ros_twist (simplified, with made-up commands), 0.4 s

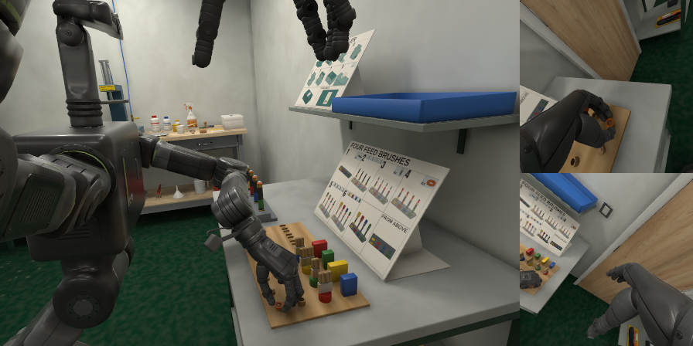R 325 -424 497, 1 0 -100, 100 -1 1, 96, tips 15 -12 123, 21 106 124, 4 106 125, -13 107 122, -28 104 102. L 376 -207 27, 0 0 -100, -77 64 0, 17, tips 15 -32 124, 23 -65 125, 6 -64 125, -10 -40 66, -21 -39 60. Base. Camera 255 -701 462, 19 94 -28, 97 -22 -7

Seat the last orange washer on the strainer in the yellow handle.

right_twist: {linear: {x: 0.000, y: 0.000, z: 0.000}, angular: {x: 0.00, y: 0.00, z: 0.00}}
right_gripper: {position: 0.096}
right_thumb: {thumb_x: 0.000, thumb_y: 0.000, thumb_z: 0.000}
right_index: {index_x: 0.000, index_y: 0.000, index_z: 0.000}
right_middle: {middle_x: 0.000, middle_y: 0.000, middle_z: 0.000}
right_ring: {ring_x: 0.000, ring_y: 0.000, ring_z: 0.000}
right_little: {little_x: 0.000, little_y: 0.000, little_z: 0.000}
left_twist: {linear: {x: -0.001, y: 0.000, z: -0.004}, angular: {x: 0.00, y: 0.00, z: 0.00}}
left_gripper: {position: 0.014}
left_thumb: {thumb_x: 0.000, thumb_y: 0.010, thumb_z: 0.000}
left_index: {index_x: 0.000, index_y: 0.016, index_z: 0.000}
left_middle: {middle_x: 0.000, middle_y: 0.014, middle_z: 0.000}
left_ring: {ring_x: 0.000, ring_y: 0.000, ring_z: 0.000}
left_little: {little_x: 0.000, little_y: 0.000, little_z: 0.000}
cmd_vel: {linear: {x: 0.000, y: 0.000}, angular: {z: 0.000}}
